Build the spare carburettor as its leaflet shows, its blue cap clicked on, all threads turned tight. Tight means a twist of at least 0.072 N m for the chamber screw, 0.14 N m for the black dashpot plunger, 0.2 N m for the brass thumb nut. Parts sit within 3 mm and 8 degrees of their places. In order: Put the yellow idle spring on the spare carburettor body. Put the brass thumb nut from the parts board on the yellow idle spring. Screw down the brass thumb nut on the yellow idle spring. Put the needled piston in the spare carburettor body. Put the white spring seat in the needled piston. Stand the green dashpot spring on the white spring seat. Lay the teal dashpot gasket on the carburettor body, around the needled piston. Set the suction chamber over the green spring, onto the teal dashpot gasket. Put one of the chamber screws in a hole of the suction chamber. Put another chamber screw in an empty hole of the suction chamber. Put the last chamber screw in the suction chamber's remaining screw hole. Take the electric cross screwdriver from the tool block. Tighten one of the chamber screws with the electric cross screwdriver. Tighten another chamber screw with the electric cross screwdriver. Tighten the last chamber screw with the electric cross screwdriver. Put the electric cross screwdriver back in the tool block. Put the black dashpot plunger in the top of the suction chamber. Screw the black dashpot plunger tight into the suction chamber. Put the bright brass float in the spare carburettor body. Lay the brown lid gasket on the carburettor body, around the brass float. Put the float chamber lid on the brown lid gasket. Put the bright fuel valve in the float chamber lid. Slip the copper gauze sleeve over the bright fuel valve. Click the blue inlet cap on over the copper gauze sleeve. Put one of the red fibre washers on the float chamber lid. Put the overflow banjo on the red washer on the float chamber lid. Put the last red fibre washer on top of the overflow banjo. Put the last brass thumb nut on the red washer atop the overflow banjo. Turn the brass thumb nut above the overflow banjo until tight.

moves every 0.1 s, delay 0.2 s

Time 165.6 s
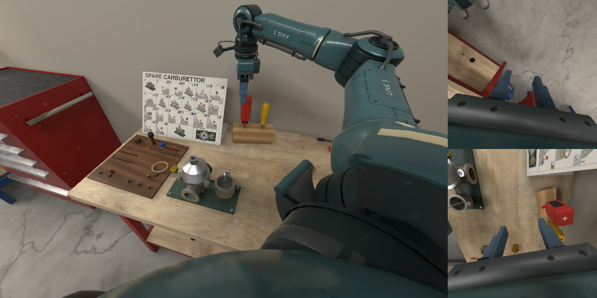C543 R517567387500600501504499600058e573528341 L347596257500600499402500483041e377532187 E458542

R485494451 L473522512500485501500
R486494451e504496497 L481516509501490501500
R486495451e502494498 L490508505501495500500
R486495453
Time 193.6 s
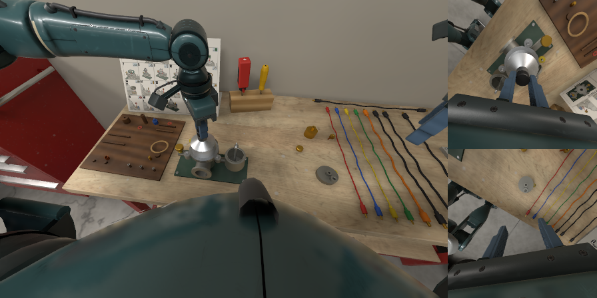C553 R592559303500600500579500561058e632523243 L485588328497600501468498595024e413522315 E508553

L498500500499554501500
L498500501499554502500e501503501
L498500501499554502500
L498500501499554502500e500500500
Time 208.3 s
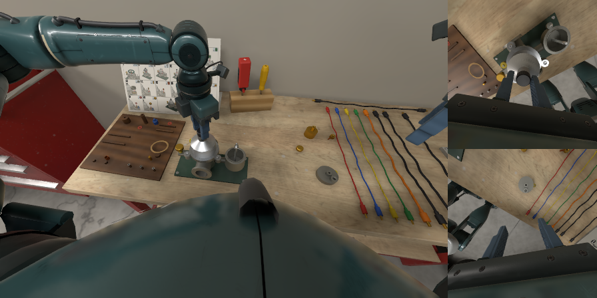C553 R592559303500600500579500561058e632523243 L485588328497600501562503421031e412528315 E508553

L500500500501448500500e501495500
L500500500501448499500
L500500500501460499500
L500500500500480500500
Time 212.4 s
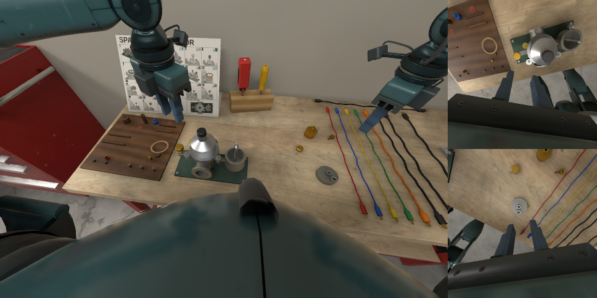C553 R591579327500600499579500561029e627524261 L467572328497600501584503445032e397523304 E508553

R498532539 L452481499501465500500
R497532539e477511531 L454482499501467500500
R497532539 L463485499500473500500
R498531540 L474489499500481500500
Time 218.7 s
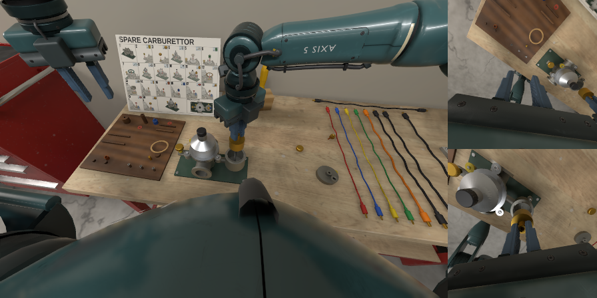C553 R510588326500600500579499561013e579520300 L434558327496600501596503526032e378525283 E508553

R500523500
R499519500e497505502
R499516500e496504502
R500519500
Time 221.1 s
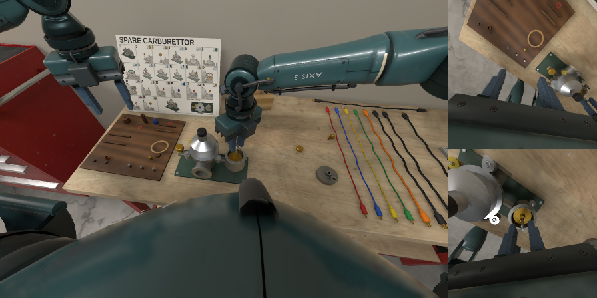C553 R510597326499600501579500561021e579524301 L435573332497600497597503526064e379528286 E508553

R543479488 L503550519498500499500e511512517
R547482487 L504550519497499499500e513511518
R547483488 L503550519497499499500
R546483488 L503549519498500500500
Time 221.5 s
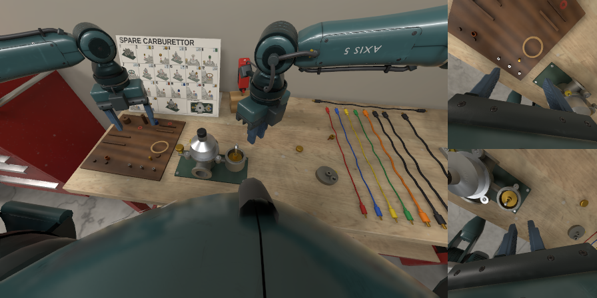C553 R524585322499600501579500561021e593518294 L436595340498600493597504526081e383533292 E508553

R546481488e536494467 L503547517498500500500
R546482487 L502538511
R547483487 L501527504
R547483487 L500514500
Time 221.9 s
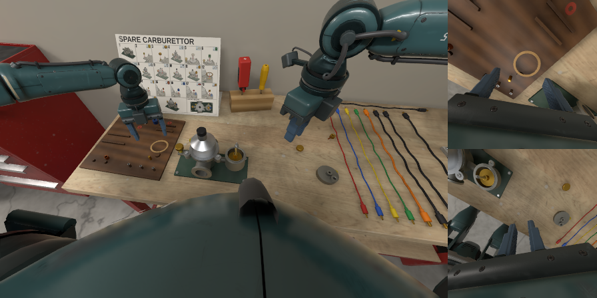C553 R544576316499600501579500561021e611515280 L438616348499599488596504526081e390539301 E508553

R546482488
R546482488 L500500500
R546482488
R546482488e515506464
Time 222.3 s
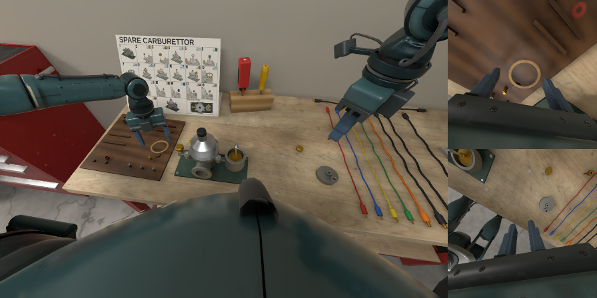C553 R565568311499600501579500561021e624518263 L438624349499599488596504526081e392542302 E508553

R544483488
R535487491
R525491494
R513495497
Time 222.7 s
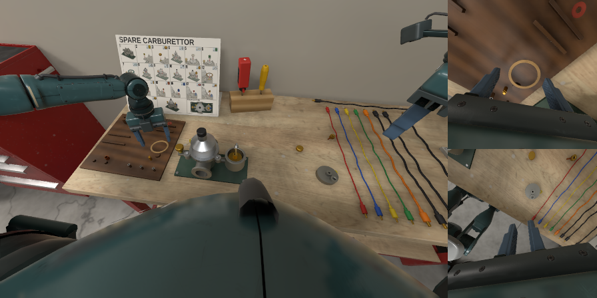C553 R585561305500600501579500561021e631521247 L438624349499599488596504526081e392542302 E508553

hold
hold
hold
hold
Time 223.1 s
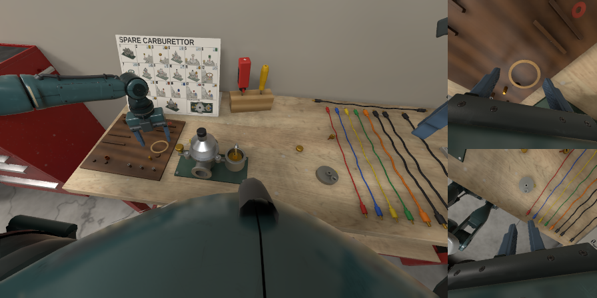C553 R592558303500600501579500561021e633523243 L438624349499599489596504526081e392542302 E508553

L502505499499507499500
L503510498498513499500
L503513497499512499500
L503512497500508499500
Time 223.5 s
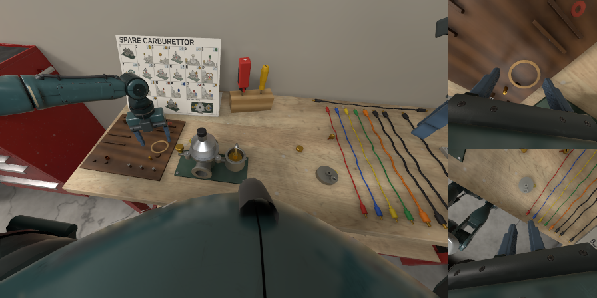C553 R592558303500600501579500561021e633523243 L438625349499599488597504522081e392543303 E508553

L502508498500504500500
hold
hold
L499499500500500500497
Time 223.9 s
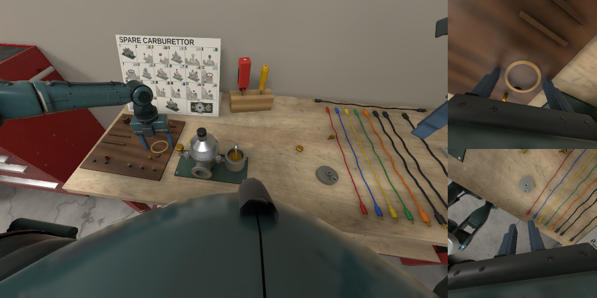C553 R592558303500600501579500561021e633523243 L439629348498599487600503509081e394545304 E508553

hold
L500500500
L501500500500500500497
hold
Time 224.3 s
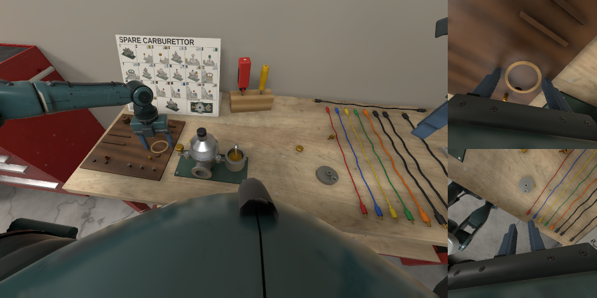C553 R592558303500600501579500561021e633523243 L439629348498599487600503509078e394545304 E508553

L500500500500500500497
hold
L500500500500500500497
hold
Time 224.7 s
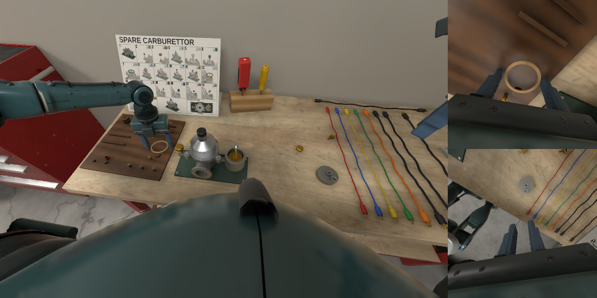C553 R592558303500600501579500561021e632523243 L439629348498599487600503509072e394545304 E508553

L500500500500500500497
hold
L500500500500500500497
hold
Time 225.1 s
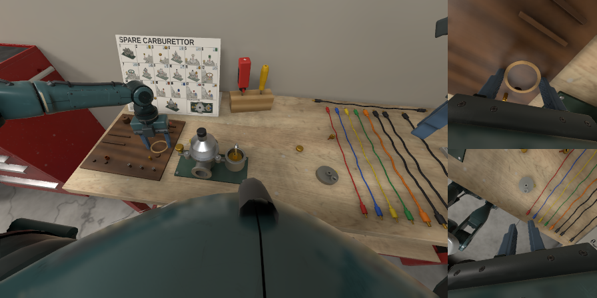C553 R592558303500600501579500561021e632523243 L439629348498599487600503509066e394545304 E508553

hold
L500491500
L502480500500499500500
L508468498500497500500
L515460495501494501500
Re500500500 L520457493502492501500e500481501
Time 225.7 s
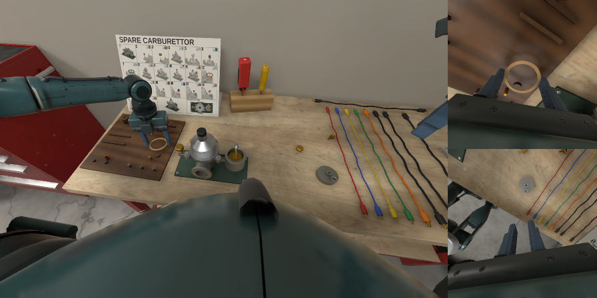C553 R592558303500600501579500561021e633523243 L440624348498599487599503510066e393543303 E508553

L523457492501491501500e504479503
L525458491501490501500
L527459491501490502500
L529459490502490502500
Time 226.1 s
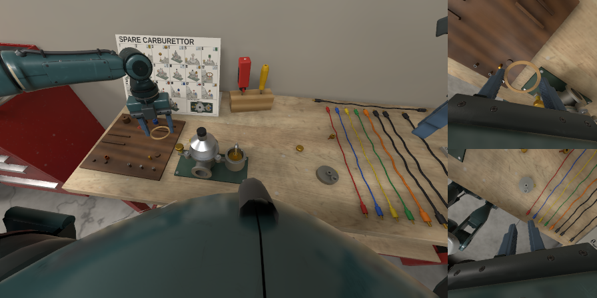C553 R592558303500600501579500561021e632523243 L449604345498599489597504523066e393535303 E508553

L531462490502490501500
L535466489502490501500
L538470488502489501500
L542478486501489501500e527483515
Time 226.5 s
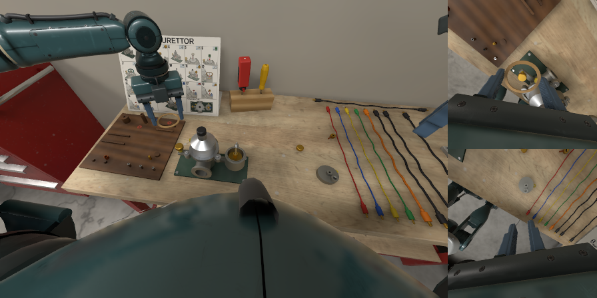C553 R592557303500600501579500561021e632523243 L462587341497600493592506538066e397528306 E508553

L545486485501490500500e531485516
L547494484502489500500e535489516
L547501484502489501500e537493515
L546509485502489501500e539496514
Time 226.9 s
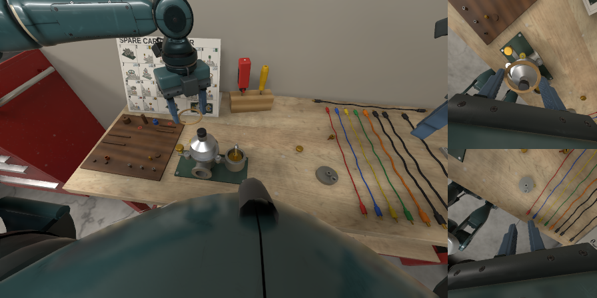C553 R592559303500600501579500561021e633523243 L480579334497600495585505552066e409522312 E508553

L544517486502490500500
L540525486502490500500
L536530488502490500500
L525536492501494500500
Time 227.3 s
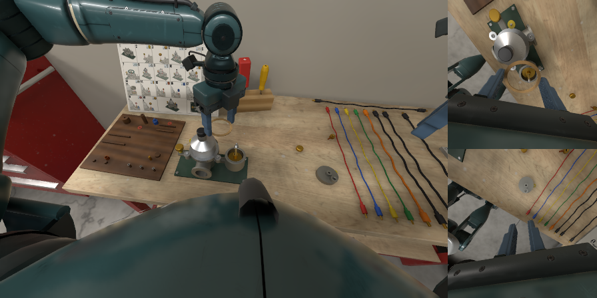C553 R592558303500600501579500561021e632523243 L500584327496600498576505565066e426520319 E508553

L512539496501497500500
L503533499e507514503
L500524500
L500513500
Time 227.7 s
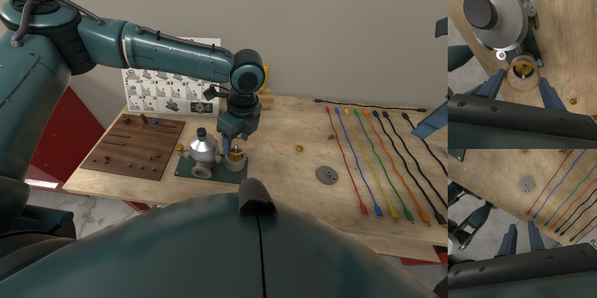C553 R592558303500600501579500561021e632523243 L509600324495600500570504571066e438527322 E508553

hold
hold
hold
L500504501500500498500
L501508502500500497500
